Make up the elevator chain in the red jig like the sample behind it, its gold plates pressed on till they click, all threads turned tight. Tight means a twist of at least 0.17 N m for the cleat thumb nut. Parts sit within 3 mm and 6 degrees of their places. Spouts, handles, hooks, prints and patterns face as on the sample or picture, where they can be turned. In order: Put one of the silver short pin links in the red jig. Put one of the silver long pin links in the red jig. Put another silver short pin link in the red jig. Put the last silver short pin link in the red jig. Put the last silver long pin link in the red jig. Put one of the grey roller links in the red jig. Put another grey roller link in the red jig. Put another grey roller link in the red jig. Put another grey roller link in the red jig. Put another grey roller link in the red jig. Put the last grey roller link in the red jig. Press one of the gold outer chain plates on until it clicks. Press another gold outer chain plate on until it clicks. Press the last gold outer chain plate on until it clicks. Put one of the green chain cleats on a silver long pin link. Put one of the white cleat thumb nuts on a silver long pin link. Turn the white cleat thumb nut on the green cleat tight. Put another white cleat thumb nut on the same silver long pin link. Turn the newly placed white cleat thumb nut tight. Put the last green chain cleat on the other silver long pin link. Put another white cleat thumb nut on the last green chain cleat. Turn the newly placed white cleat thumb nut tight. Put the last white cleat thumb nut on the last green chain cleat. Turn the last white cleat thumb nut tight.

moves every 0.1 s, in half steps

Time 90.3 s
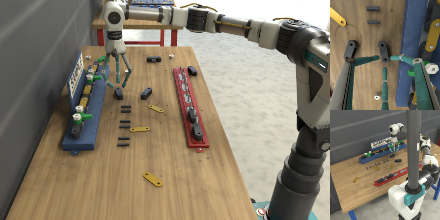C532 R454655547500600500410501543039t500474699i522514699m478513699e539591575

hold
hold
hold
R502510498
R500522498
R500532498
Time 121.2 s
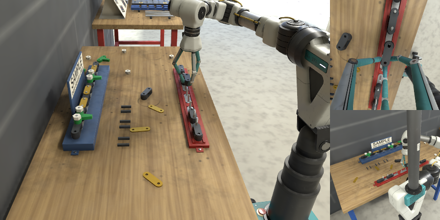C532 R528646538499600503597501474022t500483698i515509699m486509699e576591609

R502512498
R502512498
R502510498
R502510498
R502510498
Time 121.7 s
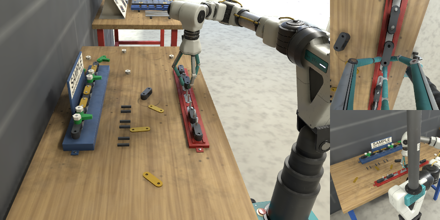C532 R528649538500600503597501474022t500483698i515509699m486509699e576592609

R502512498
R502512498
R502512498
R502496498
hold
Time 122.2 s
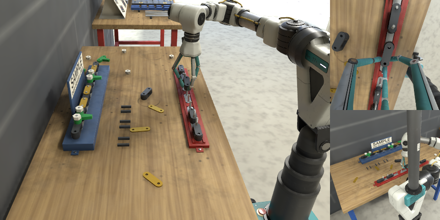C532 R528651538499600503597502474022t500483698i515509698m485509699e576592609

hold
hold
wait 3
R504502500
R504506500
R504510498
